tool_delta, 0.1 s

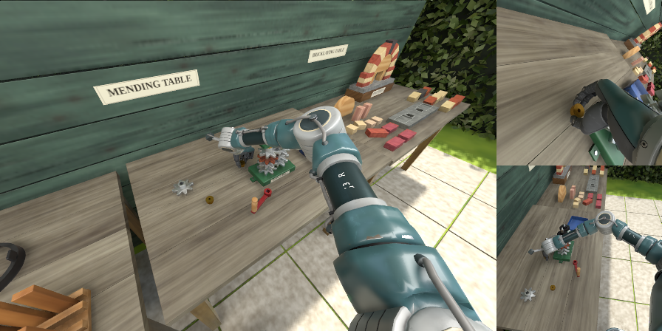R -31 549 614, 0 100 0, 44 0 90, 22, tips 15 28 124, 24 64 125, 6 66 125, -11 42 56, -22 42 51. Base. Head -23 42. Camera 575, 0 68 74, 100 0 0

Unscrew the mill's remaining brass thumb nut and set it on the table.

R500500509500500500485t502518494i498491497m500491497r500500500l500500500 B500500500
